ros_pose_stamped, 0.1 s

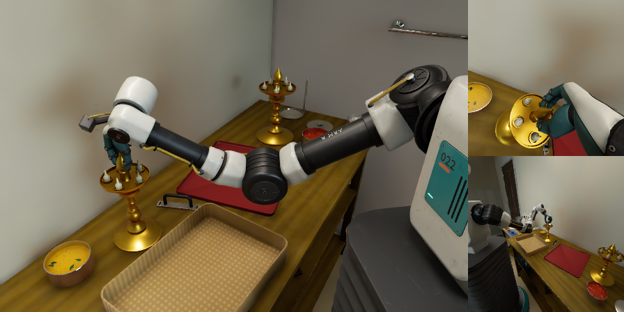R 611 -415 251, 0 0 -100, 59 -81 0, 27, tips 15 24 124, 25 67 126, 6 67 125, -9 42 56, -22 42 51. Base. Camera 420 342 728, -10 -84 -54, -99 13 -2
pose: {position: {x: 0.6109, y: -0.4150, z: 0.2506}, orientation: {x: 0.951, y: 0.308, z: 0.002, w: 0.000}}
gripper: {position: 0.0272}
thumb: {thumb_x: 0.0147, thumb_y: 0.0245, thumb_z: 0.1244}
index: {index_x: 0.0247, index_y: 0.0667, index_z: 0.1259}
middle: {middle_x: 0.0062, middle_y: 0.0666, middle_z: 0.1253}
ring: {ring_x: -0.0095, ring_y: 0.0418, ring_z: 0.0563}
little: {little_x: -0.0219, little_y: 0.0418, little_z: 0.0508}
base: {forward: 0.0000, left: 0.0000, turn_left: 0.000}

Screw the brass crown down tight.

pose: {position: {x: 0.6102, y: -0.4151, z: 0.2501}, orientation: {x: 0.869, y: 0.494, z: -0.001, w: -0.001}}
gripper: {position: 0.0365}
thumb: {thumb_x: 0.0144, thumb_y: 0.0204, thumb_z: 0.1245}
index: {index_x: 0.0243, index_y: 0.0727, index_z: 0.1259}
middle: {middle_x: 0.0061, middle_y: 0.0715, middle_z: 0.1253}
ring: {ring_x: -0.0094, ring_y: 0.0411, ring_z: 0.0602}
little: {little_x: -0.0219, little_y: 0.0402, little_z: 0.0544}
